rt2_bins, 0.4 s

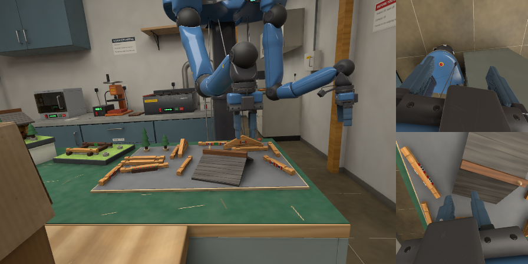R 581 -117 107, 0 0 -100, -9 -100 0, 32. L 352 405 57, 7 5 -100, 88 -47 4, 94. Base. Camera 1175 -316 271, -97 9 -23, 11 99 -7

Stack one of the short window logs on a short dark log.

0 151 182 107 127 129 172 169 128 128 128 128 128 128 0 128 128 128
